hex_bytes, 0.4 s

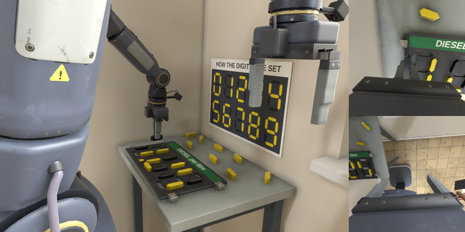R 170 82 382, 0 100 0, 44 0 -90, 110. L -67 310 918, -4 100 9, 41 10 -91, 13. Base. Camera 360, 0 25 97, 100 0 0

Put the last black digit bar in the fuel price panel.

8008008008008008000007AC8E086F7AA80D7F5FFF800800800
